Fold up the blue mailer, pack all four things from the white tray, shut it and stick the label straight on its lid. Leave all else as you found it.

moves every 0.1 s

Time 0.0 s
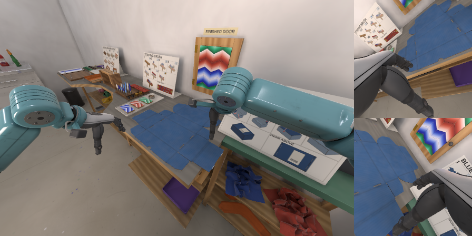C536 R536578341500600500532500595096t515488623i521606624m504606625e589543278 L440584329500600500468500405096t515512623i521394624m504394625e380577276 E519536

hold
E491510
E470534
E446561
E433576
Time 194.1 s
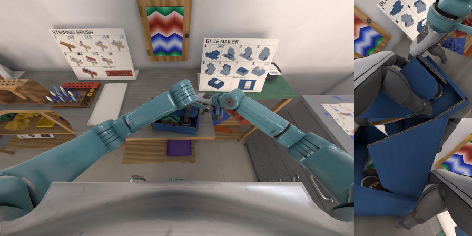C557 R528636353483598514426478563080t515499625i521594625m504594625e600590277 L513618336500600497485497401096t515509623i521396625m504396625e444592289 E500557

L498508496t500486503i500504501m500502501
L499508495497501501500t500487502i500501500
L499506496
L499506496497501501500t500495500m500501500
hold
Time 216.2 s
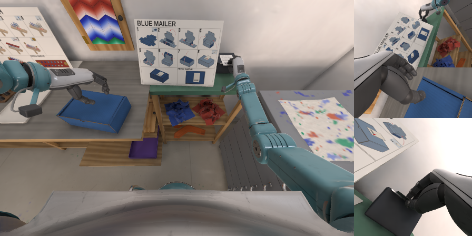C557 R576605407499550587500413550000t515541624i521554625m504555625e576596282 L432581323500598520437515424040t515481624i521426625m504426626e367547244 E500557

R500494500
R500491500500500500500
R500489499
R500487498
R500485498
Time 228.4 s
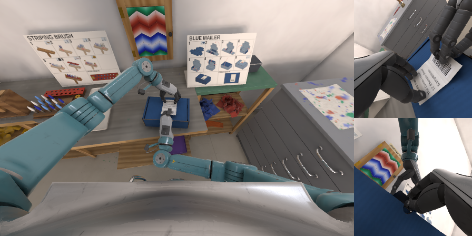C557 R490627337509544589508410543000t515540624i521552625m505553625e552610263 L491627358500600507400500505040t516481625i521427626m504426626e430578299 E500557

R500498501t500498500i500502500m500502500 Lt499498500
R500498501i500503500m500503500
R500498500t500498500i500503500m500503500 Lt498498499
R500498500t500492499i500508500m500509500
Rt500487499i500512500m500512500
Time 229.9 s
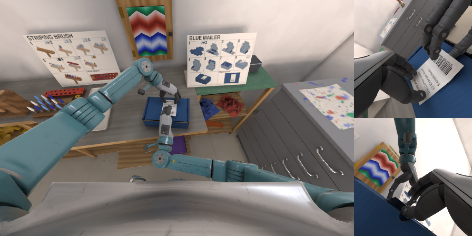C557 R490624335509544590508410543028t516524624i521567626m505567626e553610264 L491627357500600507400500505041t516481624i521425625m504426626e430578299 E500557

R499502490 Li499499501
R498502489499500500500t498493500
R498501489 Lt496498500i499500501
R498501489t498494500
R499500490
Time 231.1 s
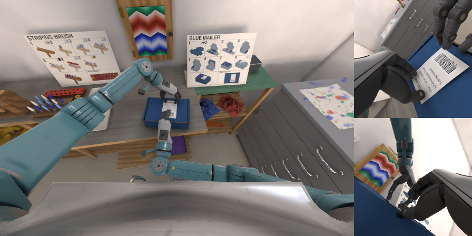C557 R489623329509544589508410543030t515522625i521567626m505567626e553611261 L492627358501600507400501505039t515480624i521425626m504426626e430579299 E500557

R500499498t498502500 Lt497502500i500502500
R500499497 L498509500i500502499
R499499496t500502500
R499499497t501502500
R499498497 Lt498502500
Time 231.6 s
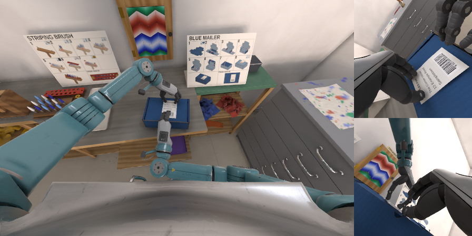C557 R488623327509544589508410543028t514525625i521567626m505567626e553612260 L492627358500600507400500505039t514480624i521426625m504426626e430579299 E500557

R500498497
R500499497
R499499498
R499500500
Lt499502501i500500501
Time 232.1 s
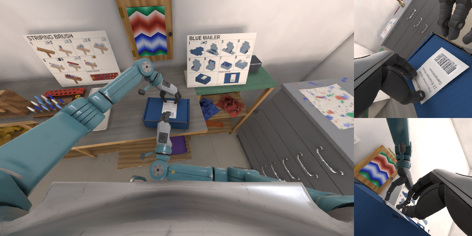C557 R488622326509544589508410543027t514526625i521567626m505567626e553612259 L492627358500600507400500505039t514480624i521427625m504426625e430579299 E500557

hold
Lt499503501i500499501
hold
hold
Li500498500
hold
R500501502
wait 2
Lt499504501i500498501
Li500497501
L500501501
Lt500505500i500497500
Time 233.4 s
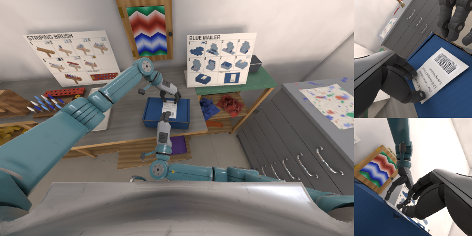C557 R488622326509544589508410544027t514526625i521567626m505567626e553612259 L492627357500600507400500505042t514482625i521426626m504426626e430578299 E500557

Lt500503500i500497500
Lt501499500
Lt501498500
L500500500
Lt501497499i500499500
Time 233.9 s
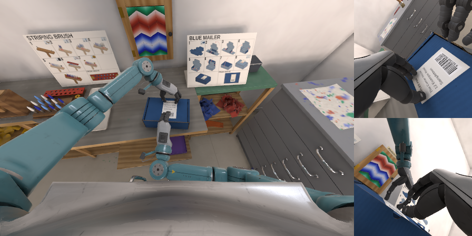C557 R488622326509544589508410544027t514526625i521567626m505567626e553612259 L492627357500600507400500505042t515482625i521424626m504426626e430578299 E500557

hold
Li500501500
R500499500 Lt500502500i500499500m500498500
R510491500
R523480499 Li500499500
R533474500 L500500500
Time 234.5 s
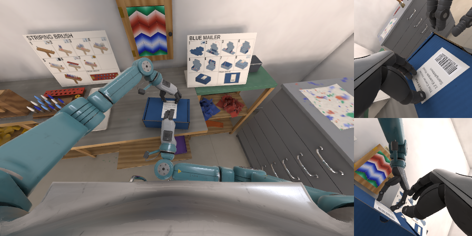C557 R495616325509545589508411544027t514526625i521567626m505567626e559612259 L492627357500600507400500505044t515482624i521423626m504424626e430578299 E500557

R539473502 L499500500
R547472506e547493505 L498497500
R555471510e554488506 L499493499
R559470512e557483504 L499493487
R560471512e557478501 L498497471
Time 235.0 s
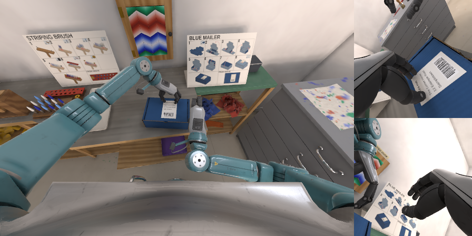C557 R519602329509545589508411544027t514526625i521567626m505567626e585607261 L491625355500600507400500505044t515482624i521423626m504424626e427579298 E500557

R560470512e556473499 L497503471
R558471512e554469497 L499507482
R540480509 L501510493
R516492504 L500512499
L499508500
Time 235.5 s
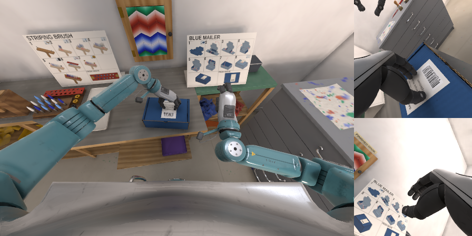C557 R543590334509544589508410544027t514526625i521567626m505567626e607595261 L491627347501600507400501505043t515482624i521424625m504424626e422584294 E500557

hold
L499500501
L499492499
L498489487
L498494472
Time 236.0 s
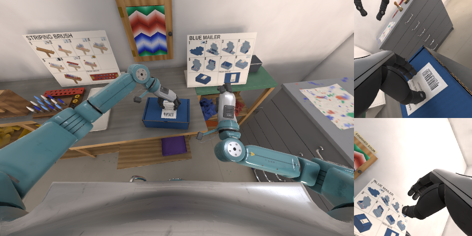C557 R543590334509544589508410544027t514526625i521567626m505567626e607595260 L491625344500600507400500505044t515482624i521423626m504424626e420583293 E500557

L498502472
L499508485
L500511495
L500511499
L500508500
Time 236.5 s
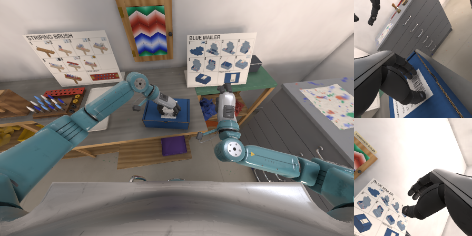C557 R543590334509544589508410544027t514526625i521567626m505567626e607595260 L490628337501600507400501505044t515482624i521424625m504424626e416587289 E500557

L499506500
L499499500
L499489500
L500473500500495500500
L499461500500488499500
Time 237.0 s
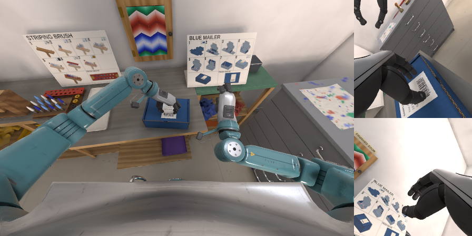C557 R543590334509544589508410544027t514526625i521567626m505567626e607595260 L490620337501600507400501500044t515483624i521423626m504424626e415585289 E500557

L489462501502484498500
L476469502504483497500
L458479502506483496500
L444487502508482496500
L437491503510481495500
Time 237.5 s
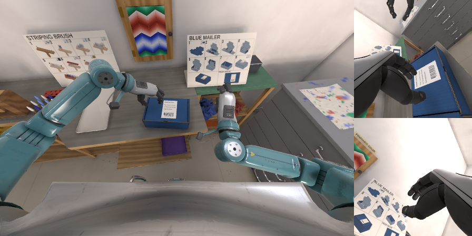C557 R543590334509544589508410544027t514526625i521567626m505567626e607595260 L470607338503598518406509468044t515483624i521423626m504424626e398582280 E500557

L436492503511481495500
L436492503510481496500
L436492503510481496500
L437492503510481495500
L438492503510481495500
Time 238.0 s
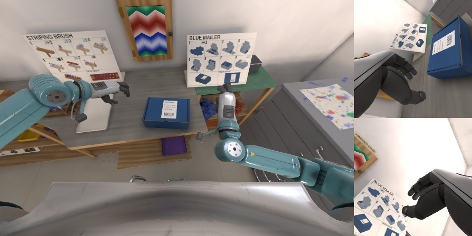C557 R543590334509544589508410544027t514526625i521567626m505567626e607595260 L439603340502593536422524442044t515483624i521423626m504424626e375572254 E500557

L458494502507488497500
L484498501
hold
L501501501500499501500
hold
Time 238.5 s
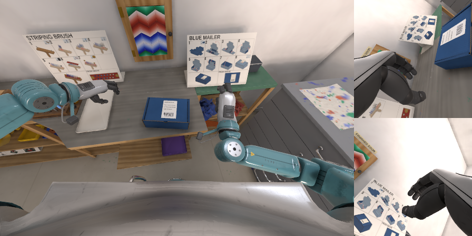C557 R543590334509544589508410544027t514526625i521567626m505567626e607595260 L428601341500591542429530436044t515483624i521423626m504424626e370564246 E500557

hold
L500500500
hold
hold
R500500499
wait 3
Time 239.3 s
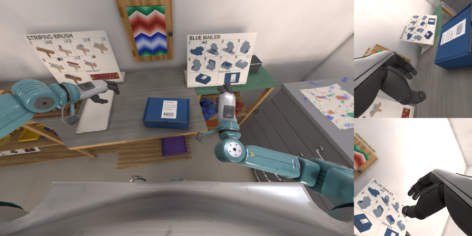C557 R543590334509544589508410544027t514526625i521567626m505567626e607595260 L428601341500591542429530436044t515483624i521423626m504424626e371565246 E500557

hold
hold
hold
hold
hold
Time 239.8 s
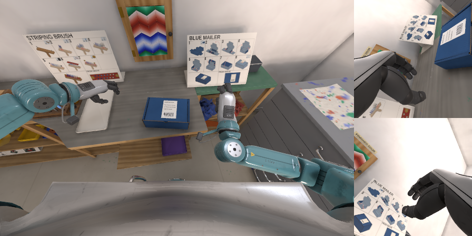C557 R543590334509544589508410544027t514526625i521567626m505567626e607595260 L428601341500591542429530436044t515483624i521423626m504424626e371565246 E500557

done
